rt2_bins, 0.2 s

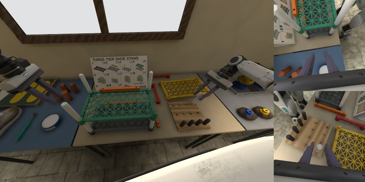R 422 -521 111, -4 50 -86, 100 8 0, 40. L 529 303 219, -5 -26 -96, -98 20 0, 38. Base. Head -15 47. Camera 147 -20 585, 66 -18 -73, -26 -97 0

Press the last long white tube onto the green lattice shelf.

0 128 128 128 127 128 128 174 128 128 128 128 128 128 180 128 128 128 128 128
